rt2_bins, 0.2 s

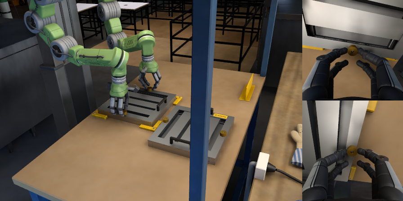R 393 -224 51, -8 -2 -100, 23 -97 0, 23, tips 18 -20 146, 18 19 147, -18 19 147, -18 -19 146. L 406 47 52, -1 8 -100, -99 -15 0, 23, tips 19 19 147, 18 -20 147, -18 -19 147, -18 18 147. Base. Camera 1050 -1099 709, -43 76 -49, 88 46 -5

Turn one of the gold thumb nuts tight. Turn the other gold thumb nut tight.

0 128 128 128 128 127 132 214 128 128 128 128 127 127 128 127 127 128 129 127 128 128 128 128 129 133 242 128 128 128 128 130 127 128 130 127 128 126 127 128 128 128
